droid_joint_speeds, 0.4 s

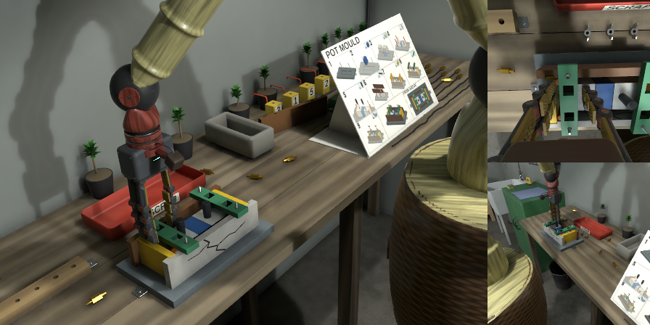R joints -16 26 30 83 0 40 37, 621 172 102, 0 0 -100, -36 -93 0, 46. Torso joints 247. Camera 144 901 693, 32 -81 -49, -94 -33 -7

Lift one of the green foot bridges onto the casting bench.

[0.00, 0.00, 0.00, 0.00, 0.00, 0.00, 0.02, 0.95, 0.000]
